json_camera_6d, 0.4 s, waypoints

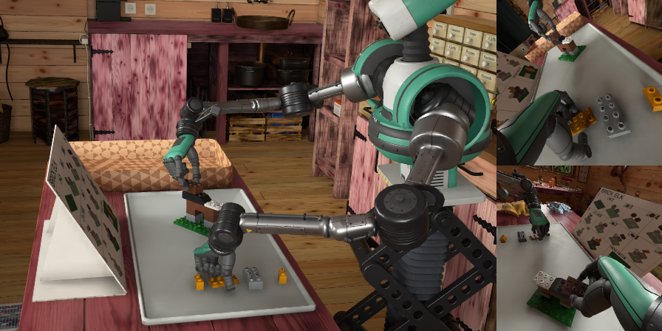R -151 51 1724, 29 96 4, -58 21 -79, 14, tips 16 27 124, 15 67 125, 7 45 63, -10 42 56, -22 42 51. L -57 261 1437, 3 94 35, 39 31 -87, 27, tips 17 -18 106, 16 -76 108, 6 -43 74, -10 -40 66, -21 -39 60. Base. Camera 711, 4 -95 -32
{"right": {"position": [-0.151, 0.051, 1.724], "rotation": [0.761, -0.200, -0.617, -0.581, 0.210, -0.786], "gripper": 0.014, "thumb": [0.016, 0.027, 0.124], "index": [0.015, 0.067, 0.125], "middle": [0.007, 0.045, 0.063], "ring": [-0.010, 0.042, 0.056], "little": [-0.022, 0.042, 0.051]}, "left": {"position": [-0.057, 0.261, 1.437], "rotation": [0.918, -0.167, 0.358, 0.394, 0.307, -0.866], "gripper": 0.027, "thumb": [0.017, -0.018, 0.106], "index": [0.016, -0.076, 0.108], "middle": [0.006, -0.043, 0.074], "ring": [-0.010, -0.040, 0.066], "little": [-0.021, -0.039, 0.060]}, "base": [0.000, 0.000, 0.000]}

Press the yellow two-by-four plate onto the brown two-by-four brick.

{"right": {"position": [-0.151, 0.068, 1.730], "rotation": [0.759, -0.199, -0.619, -0.582, 0.217, -0.783], "gripper": 0.000, "thumb": [0.017, 0.059, 0.112], "index": [0.020, 0.036, 0.112], "middle": [0.007, 0.045, 0.063], "ring": [-0.010, 0.043, 0.056], "little": [-0.022, 0.042, 0.051]}, "left": {"position": [-0.057, 0.261, 1.437], "rotation": [0.918, -0.169, 0.358, 0.394, 0.307, -0.866], "gripper": 0.027, "thumb": [0.017, -0.018, 0.106], "index": [0.016, -0.075, 0.108], "middle": [0.006, -0.044, 0.074], "ring": [-0.010, -0.040, 0.066], "little": [-0.021, -0.039, 0.060]}, "base": [0.000, 0.000, 0.000]}
